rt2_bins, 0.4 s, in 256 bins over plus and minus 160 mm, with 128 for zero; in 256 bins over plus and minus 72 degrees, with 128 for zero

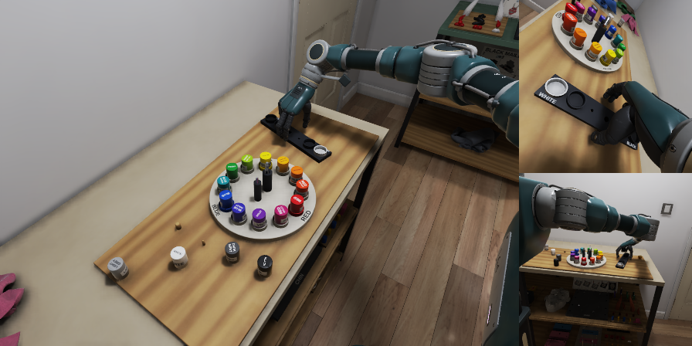R 587 -387 41, 0 0 -100, 25 97 0, 74, tips 15 3 124, 24 93 125, 6 91 125, -10 40 66, -21 39 59. Base. Camera 233 289 609, 42 -57 -71, -82 -58 -1

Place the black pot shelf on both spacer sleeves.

0 128 129 116 128 128 128 161 128 135 128 128 119 128 128 120 128 128 128 128 128 128 128 128 128 128
